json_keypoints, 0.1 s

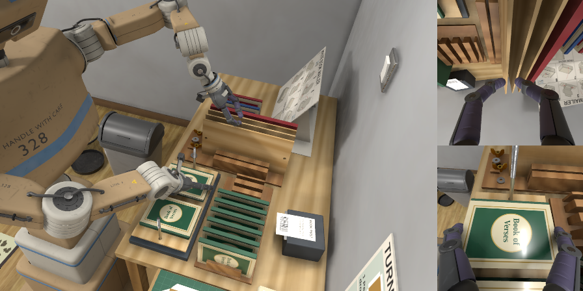R 401 178 59, -2 68 -74, 100 4 1, 126, tips 0 -86 139, 0 84 140. L 510 368 221, 56 19 -81, -12 98 14, 15, tips 0 16 146, 0 -16 146. Base. Camera 680 -473 914, -19 69 -69, 94 32 6
{"right": {"points": [402.7, 96.4, 147.2, 327.6, 174.7, 57.8, 473.6, 180.7, 60.0], "thumb": [0.0, -85.9, 138.7], "index": [0.0, 84.3, 140.5]}, "left": {"points": [442.7, 345.5, 318.1, 508.1, 385.0, 223.9, 512.4, 350.4, 219.0], "thumb": [0.0, 16.3, 145.8], "index": [0.0, -15.5, 146.3]}, "base": [0.0, 0.0, 0.000]}

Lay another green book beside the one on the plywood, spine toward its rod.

{"right": {"points": [402.8, 95.8, 147.6, 327.8, 174.1, 58.2, 473.8, 180.1, 60.4], "thumb": [0.0, -71.6, 145.2], "index": [0.0, 62.6, 148.7]}, "left": {"points": [444.5, 345.5, 312.4, 509.8, 385.0, 218.1, 514.1, 350.2, 213.1], "thumb": [0.0, 15.5, 146.0], "index": [0.0, -16.5, 146.9]}}
